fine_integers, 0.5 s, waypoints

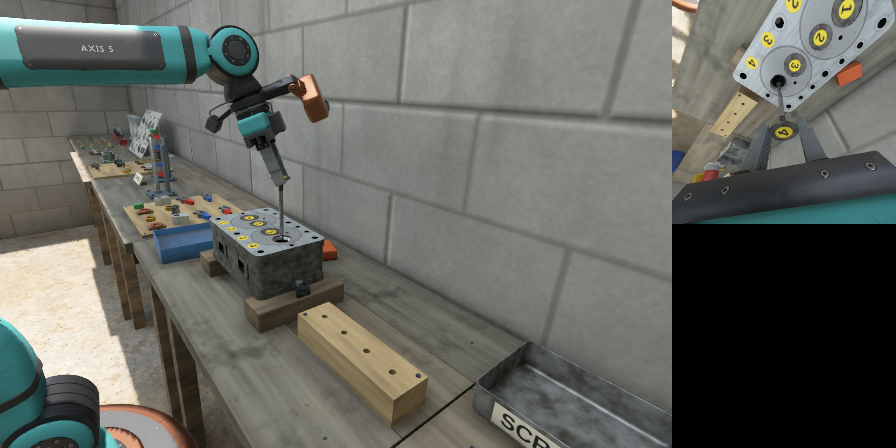R 490 -112 1071, 28 -23 -93, 63 77 0, 37. Camera 114 -705 1233, 62 70 -35, 76 -66 3
49017,-11215,107078,9377,26230,-1826,3650

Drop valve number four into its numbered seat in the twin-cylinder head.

48920,-11229,105265,9363,26156,-1807,2674
